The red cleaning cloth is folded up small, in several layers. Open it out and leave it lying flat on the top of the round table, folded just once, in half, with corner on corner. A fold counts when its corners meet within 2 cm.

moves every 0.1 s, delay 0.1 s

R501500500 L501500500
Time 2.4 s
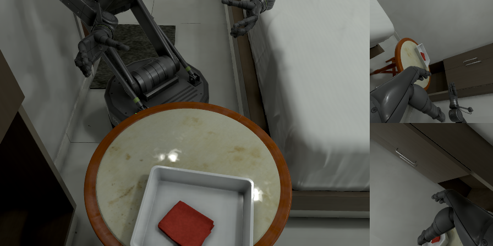C548 R447620419564490424424496436096t515488623i521606624m504606625r487607622l472604602e383600518 L537628488406483471476473593096t515512623i521394624m504394625r487393622l472396602e532617587

R501501500 L501499500
R501503499e504504505 Le500503502
R500506499e506507508 Le501507503
R500510500e506510508 L501499499e501511504
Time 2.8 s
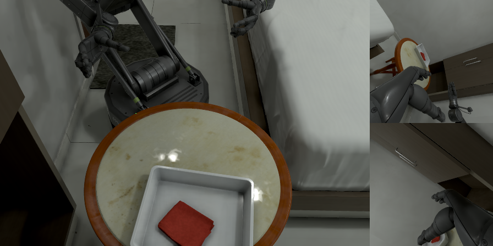C548 R447622419564490424424496436096t515488623i521606624m504606625r487607622l472604602e385602520 L537628488406483471476473593096t515512623i521394624m504394625r487393622l472396602e533618587

R501512500e506512507 Le502513505
R501516499e506515507 Le503516505
R501517499e506516506 Le503518506
R500520500e505517505 Le504519506
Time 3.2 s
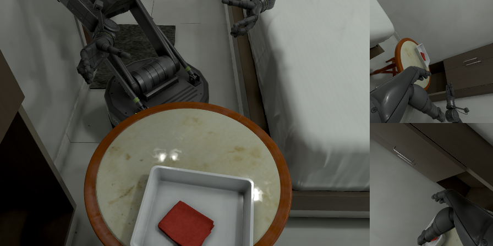C548 R447628419564490424424496436096t515488623i521606624m504606625r487607622l472604602e387608522 L537628488406483471476473593096t515512623i521394624m504394625r487393622l472396602e534624589

R500520500501500501500e505518505 Le505520506
R500521499e505518504 Le505521505
R501521499500500500500e506519504 Le505521504
R501522500e506519503 Le506521504
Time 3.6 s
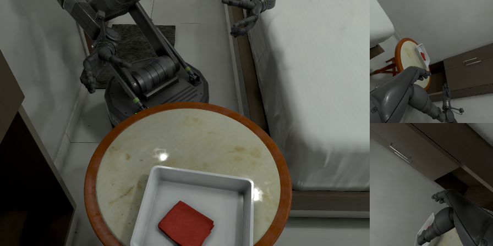C548 R447637419564491424424496436096t515488623i521606624m504606625r487607622l472604602e389616524 L537628488406483471476473593096t515512623i521394624m504394625r487393622l472396602e536633591

R501520500e505518503 Le507521504
R500518500e505517503 L500500500e507521503
R500516499e505515503 Le506519502
R500514499e505513503 Le505516501
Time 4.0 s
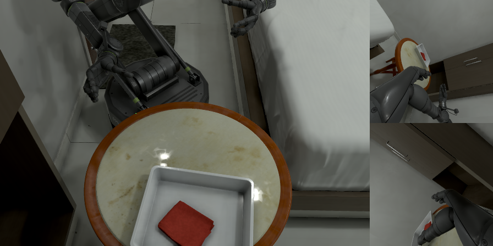C548 R447644420564490424424496436096t515488623i521606624m504606625r487607622l472604602e391621525 L537628488406483471476473593096t515512623i521394624m504394625r487393622l472396602e538639592

R501511499e505510502 Le505512500
R501509500e504508502 L501501499e504509500
R501505500e504506503 Le502506500
Re504503503
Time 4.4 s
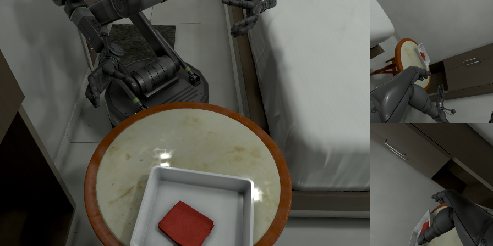C548 R447649419564490424424496436096t515488623i521606624m504606625r487607622l472604602e393626526 L538628488406483471476473593096t515512623i521394624m504394625r487393622l472396602e540645593

L500500500
hold
R500500500500500500500
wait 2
Li499500500m500507500r500502500
Li497500500m500533494r500520501l501508504
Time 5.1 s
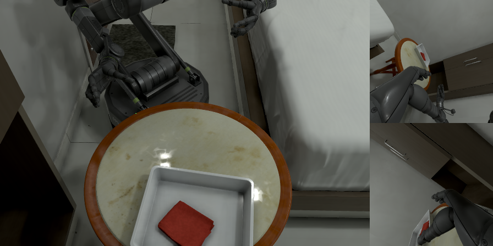C548 R447649419564490424424496436096t515488623i521606624m504606625r487607622l472604602e394626527 L537628488406483471476473593096t515512623i521394624m504394625r487393622l472396602e540646593

R500500499 Li495500500m501555473r501552487l503537506
Li495500500m502551457r502563458l507561486
Lm502528460r502543447l506554460
Lm501509478r502515460l505528455
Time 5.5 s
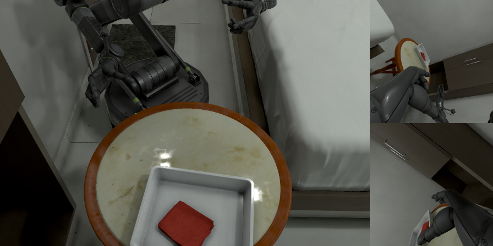C548 R447649419564490424424496436096t515488623i521606624m504606625r487607622l472604602e394626527 L537628488406483471476473593073t515512623i516395624m505452592r489455595l476448601e540646593

Lm500502492r501501486l501504473
Lm500501495r500500498l500500491
Lr500500498
Lr500499497l500500498
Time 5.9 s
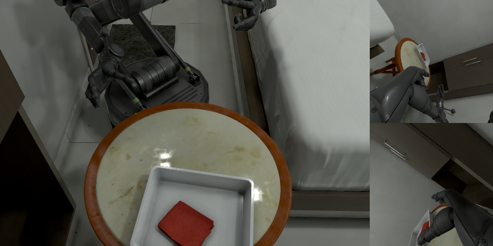C548 R447649419564490424424496436096t515488623i521606624m504606625r487607622l472604602e394626527 L537628488406483471476473593072t515512623i515395624m506456576r490460570l479461563e540646593

hold
Rm500499500 Lm500500499r500500498l500500498
Ri498500500m500485500r500492501l500499501 Ll500500498
Ri496500500m500453485r500462496l502480507
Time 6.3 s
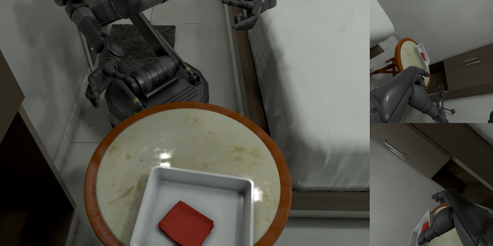C548 R447649419564490424424496436096t515488623i521606624m504606625r487607622l472604602e394626527 L537628488406483471476473593071t515512623i515395624m506457574r490460566l479461561e540646593

Ri495500500m501445465r502437471l505448498
Rm502458453r502446450l507437471
Ri498500500m502482464r502473451l505458452
Rr501495472
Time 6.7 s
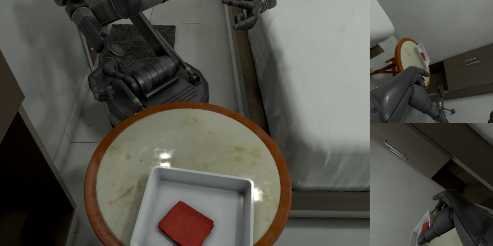C548 R447649419564490424424496436073t515488623i516604624m505546585r489541584l478543589e394626527 L537628488406483471476473593071t515512623i515395624m506457574r490460566l478461560e540646593

Rm501498494l500500482
hold
Rm500500499r500500499l501500498
hold
hold
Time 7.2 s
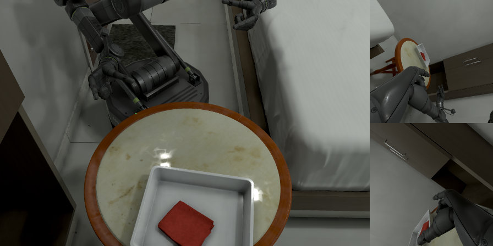C548 R447649419564490424424496436072t515488623i516605624m506544574r490540567l479539560e394626527 L537628488406483471476473593071t515512623i515395624m506457574r490460566l478461560e540646593

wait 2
R512501494501493498500t500503501i500497501e486501480 L502502492501500497500t500497501i500509502
R524502487502486496500t500509501i500492501e478503465 L504505485502500494500t500491502i500514502
R531503483502482496500t500511501i500489501e482506463 L505507480502499492500t500489501i500516501
R530503484503482497500t500511500i500488500e490506469 L505507480502499492500t500488501i500512500
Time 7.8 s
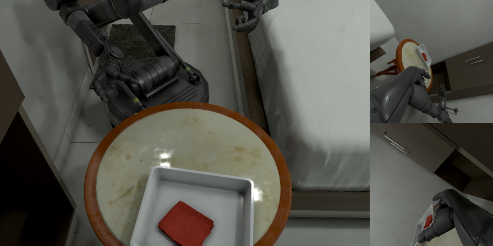C548 R456649416575488435435500424060t515496624i516597625m506544574r490540566l479539560e388628516 L539630483405490470474473593057t515504625i515408626m506457574r490460566l478461560e544646589

R531503485503481497500t500512500i500487500e490505467 L506506481502499491500t500490500i500511500
R531502486504481498500t500513500i500487500e489503463 L505506482502499491500t500490500i500512500
R531503486504482500500t500514500i500487500 L505506481502499492500t500490500i500512500
R531502486504482501500t500512500i500487500 L505506481502500492500t500490500i500512500
